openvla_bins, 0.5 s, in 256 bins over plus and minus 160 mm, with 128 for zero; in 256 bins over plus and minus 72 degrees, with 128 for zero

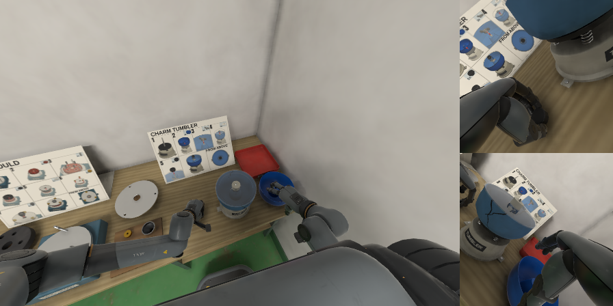R 207 199 647, -7 38 92, -50 -81 30, 96, tips 17 -13 122, 29 106 123, 6 107 125, -13 40 67. L -144 296 735, 0 67 75, -4 75 -67, 26, tips 17 -27 123, 26 -70 125, 6 -68 125, -14 -43 56. Base. Head -14 49. Camera 770, 0 -66 -75

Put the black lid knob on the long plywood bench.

128 128 128 128 128 128 255 128 128 128 128 128 128 128 128 128 128 128 128 128 129 129 128 128 128 74 126 138 130 129 122 129 128 125 129 128 128 128 128 128 128 128 128
